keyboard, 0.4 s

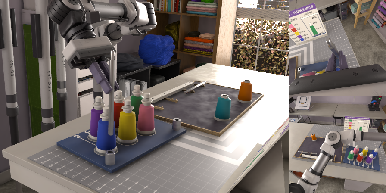R -68 229 734, 54 71 -45, -63 -1 -77, 11. Base. Camera 436, 1 32 95, 100 -4 0

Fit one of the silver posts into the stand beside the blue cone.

> f25 s2 e1 x11
